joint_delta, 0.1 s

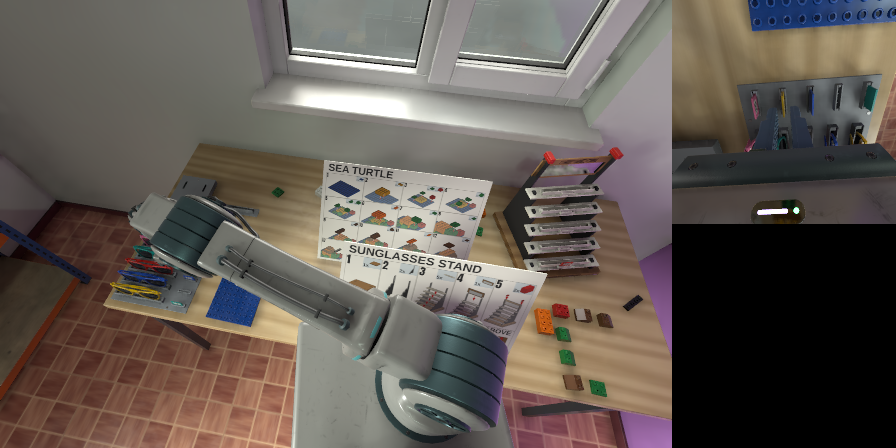R joints -66 76 -14 58 19 48 -30, 401 562 47, 0 0 -100, -98 18 0, 14. Torso joints 596. Base. Head 0 57. Camera -7 150 870, 54 0 -84, 0 -100 0

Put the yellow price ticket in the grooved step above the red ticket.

R505517503487501497501500 B500500500 E499500
